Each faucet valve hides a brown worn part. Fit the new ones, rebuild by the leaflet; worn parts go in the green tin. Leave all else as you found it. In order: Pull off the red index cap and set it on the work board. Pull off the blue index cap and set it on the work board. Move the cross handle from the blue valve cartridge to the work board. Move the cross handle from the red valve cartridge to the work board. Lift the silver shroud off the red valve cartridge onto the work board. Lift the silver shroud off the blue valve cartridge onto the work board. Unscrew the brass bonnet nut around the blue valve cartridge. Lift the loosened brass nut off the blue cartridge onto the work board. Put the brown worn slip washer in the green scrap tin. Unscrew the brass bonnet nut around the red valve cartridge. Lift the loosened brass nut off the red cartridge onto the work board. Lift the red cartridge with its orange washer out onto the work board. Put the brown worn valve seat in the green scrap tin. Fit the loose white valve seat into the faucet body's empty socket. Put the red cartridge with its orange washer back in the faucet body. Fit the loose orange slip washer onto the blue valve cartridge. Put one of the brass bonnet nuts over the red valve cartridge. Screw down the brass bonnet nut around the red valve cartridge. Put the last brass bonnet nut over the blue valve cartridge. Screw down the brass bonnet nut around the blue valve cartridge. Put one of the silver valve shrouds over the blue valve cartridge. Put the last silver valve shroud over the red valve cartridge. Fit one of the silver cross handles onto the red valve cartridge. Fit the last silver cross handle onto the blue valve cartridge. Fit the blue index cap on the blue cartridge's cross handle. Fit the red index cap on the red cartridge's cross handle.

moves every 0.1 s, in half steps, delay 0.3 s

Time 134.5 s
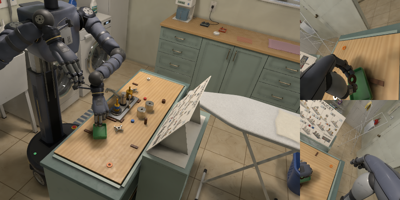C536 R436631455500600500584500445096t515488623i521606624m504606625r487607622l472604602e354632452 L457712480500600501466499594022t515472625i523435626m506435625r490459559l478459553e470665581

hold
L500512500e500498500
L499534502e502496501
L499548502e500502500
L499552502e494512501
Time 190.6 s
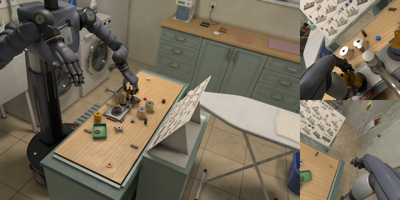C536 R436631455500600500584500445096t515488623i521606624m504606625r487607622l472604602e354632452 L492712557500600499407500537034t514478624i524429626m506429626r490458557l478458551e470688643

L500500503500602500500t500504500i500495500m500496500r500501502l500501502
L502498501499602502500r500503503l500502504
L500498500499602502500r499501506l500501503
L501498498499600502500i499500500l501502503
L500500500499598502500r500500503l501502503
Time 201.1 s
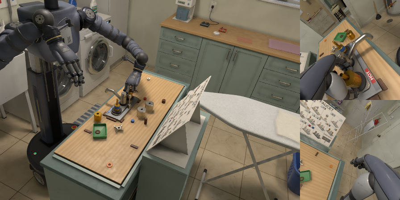C536 R436631455500600500584500445096t515488623i521606624m504606625r487607622l472604602e354632452 L492712557500600501558499581045t515483624i524423625m506423626r490460564l478461559e481673647

Lt500496500i500505500m500506500
L499498502500504500500t500501500i500503500m500502500
Lt501492498i499503499m500504498r500500499
Lt501484497i499506499m500507497r500500497l500500497
L502500501500492500500t502478495i499509498m500510496
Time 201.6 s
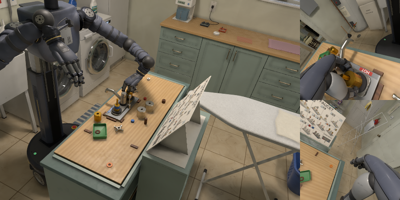C536 R436631455500600500584500445096t515488623i521606624m504606625r487607622l472604602e354632452 L492712556500600500584500555036t515480625i524429626m506429626r490460566l479461559e484671638

L500500500501454498500i499509498r500500497
L499500502501412498500t502479494i498511497m500512496r500500497l501499498
L499500502500394500500l501499498
L499500502499392502500r500500497l501499498
L500500500500392500500t503479495l500500498e458536548
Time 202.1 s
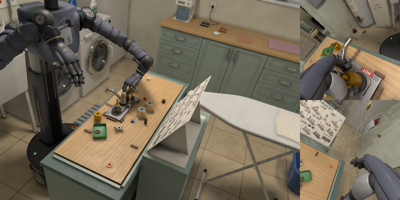C536 R436631455500600500584500445096t515488623i521606624m504606625r487607622l472604602e354632452 L492712556501600501570499572033t515478624i524430625m506430625r490460562l479461556e483672641

L500500500498392499500r500499497l500500498e446560521
L499500502500388497500
L499500502501386498500r500499498l500499498
L500500500500386500500e459562448
L500500500500388500500t502482496i499510498m500510497
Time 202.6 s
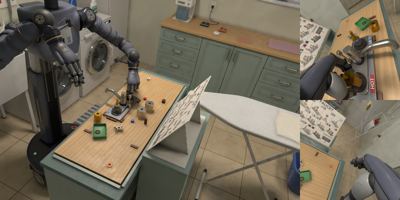C536 R436631455500600500584500445096t515488623i521606624m504606625r487607622l472604602e354632452 L492712557500600500469500595033t514477624i524430625m506429625r490459558l479460553e471682656

L500500500501420498500t501492499i500504500m500504499
L500500500501464498500t499500500i500499500m500499500r500500501l500501501
L499502502503520500500t500501500i500498500m500498500
L499502502503564500500t500502500i499496500m500497500
L500500503500586500500t500504500i500496500m500496500
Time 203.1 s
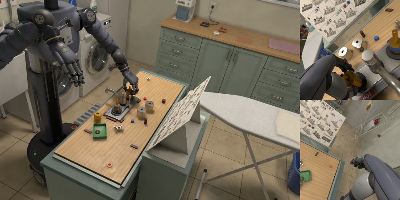C536 R436631455500600500584500445096t515488623i521606624m504606625r487607622l472604602e354632452 L492712556500600499411500546035t515479624i524429626m506429626r490459557l478459552e463694643

L502500501500592500500t500504500i500496500m500496500r500500502l500500502
L500500500500594500500r500502503l500500503
L500500500499592502500t501496500i500503500m501503500r500501508l501501507
L501498498499570502500t501494500i500505500m501506500
L503498500497540500500i500505500
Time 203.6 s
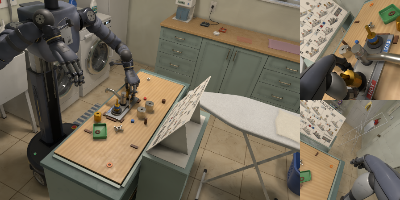C536 R436631455500600500584500445096t515488623i521606624m504606625r487607622l472604602e354632452 L492712557500600501464499593045t514483624i524424625m506423626r490459560l478460554e470683655

L500500500497518500500t501500500i500505500m500506500
Lt500496499i499502499m500502499
Lt500488498i499505499m499505498r500500498l500500498
Lt501479495i499508498m499508497r500500497
Lt502477494i499510498m500510496l501500497
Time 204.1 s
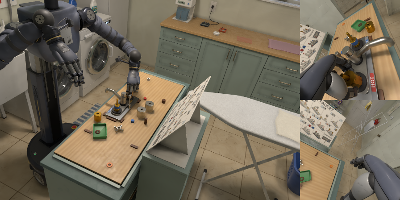C536 R436631455500600500584500445096t515488623i521606624m504606625r487607622l472604602e354632452 L492712557500600500498500600037t515480625i524429626m507429626r490460566l479461560e473679656

L500496500502488501500m500511496r500500497
L500494500502470501500i499511498r500500497l501500497
L498494499500450500500
L499496502500436500500r500500497l500500498
L500498500500428500500l500500498
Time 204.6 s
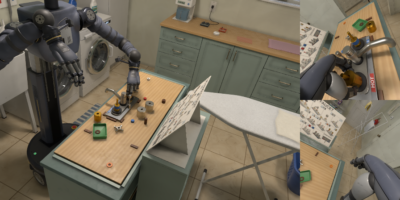C536 R436631455500600500584500445096t515488623i521606624m504606625r487607622l472604602e354632452 L492712557500600500492500600034t515477624i524429625m506429625r490460562l479461557e473679656

L500498500500426497500r499500497l500500498
L498498499500448497500
L498498499500478500500r500499498l500499498
L500500500
hold
